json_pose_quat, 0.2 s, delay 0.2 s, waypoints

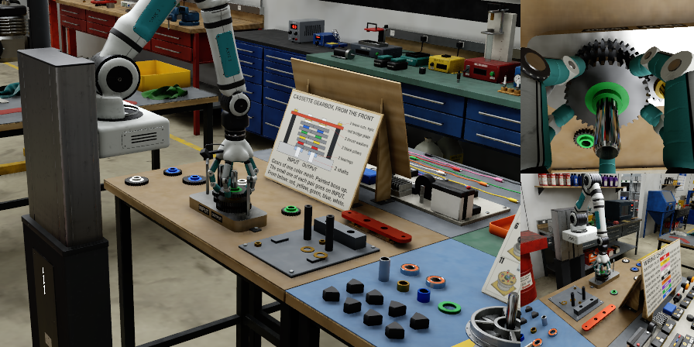R 396 -66 86, -1 0 -100, 84 54 -1, 76, tips 0 -47 146, 45 -14 146, 27 37 146, -27 37 146, -44 -14 146. Base. Camera -803 -1834 817, 56 77 -31, 81 -59 2
{"arm": {"position": [0.396, -0.066, 0.086], "rotation": [0.003, -0.478, -0.878, 0.002], "gripper": 0.076, "thumb": [0.000, -0.047, 0.146], "index": [0.045, -0.014, 0.146], "middle": [0.027, 0.037, 0.146], "ring": [-0.027, 0.037, 0.146], "little": [-0.044, -0.014, 0.146]}, "base": [0.000, 0.000, 0.000]}

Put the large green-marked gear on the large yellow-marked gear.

{"arm": {"position": [0.395, -0.065, 0.078], "rotation": [0.002, -0.475, -0.880, 0.002], "gripper": 0.045, "thumb": [0.000, -0.040, 0.144], "index": [0.034, -0.011, 0.143], "middle": [0.022, 0.028, 0.144], "ring": [-0.020, 0.029, 0.144], "little": [-0.034, -0.011, 0.143]}, "base": [0.000, 0.000, 0.001]}
